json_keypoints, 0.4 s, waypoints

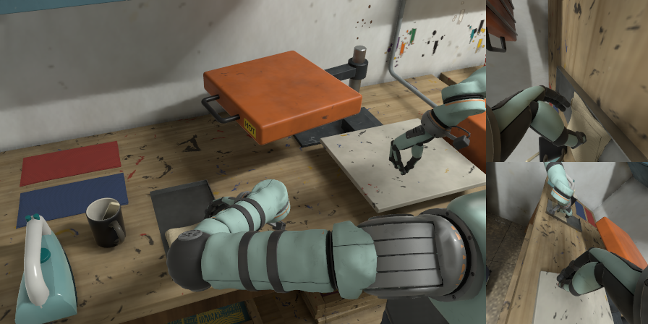R 386 -44 178, -6 -8 -99, 57 82 -11, 0, tips 10 36 103, 18 40 105, 3 43 105. L 489 384 35, 2 64 -77, -100 0 -2, 52, tips 13 -7 104, 17 -71 105, 4 -72 105. Camera -271 556 832, 75 -24 -61, -32 -95 -1
{"right": {"points": [393.7, -34.3, 296.9, 380.3, -52.6, 178.7, 391.7, -36.3, 176.5], "thumb": [9.9, 35.7, 103.2], "index": [18.2, 40.3, 104.7], "middle": [3.2, 42.7, 105.3]}, "left": {"points": [486.3, 307.2, 127.3, 452.8, 384.5, 34.6, 524.5, 384.4, 36.4], "thumb": [13.1, -7.4, 104.3], "index": [17.2, -71.1, 105.0], "middle": [3.6, -72.2, 105.0]}}

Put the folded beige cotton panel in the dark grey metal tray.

{"right": {"points": [393.7, -34.2, 296.9, 380.3, -52.6, 178.6, 391.6, -36.3, 176.5], "thumb": [10.2, 37.9, 102.7], "index": [18.5, 38.8, 104.6], "middle": [3.2, 41.7, 104.7]}, "left": {"points": [484.5, 308.4, 120.4, 450.9, 385.5, 27.7, 522.5, 385.5, 29.4], "thumb": [13.1, -7.9, 104.3], "index": [17.3, -71.4, 105.0], "middle": [3.5, -72.7, 105.0]}}
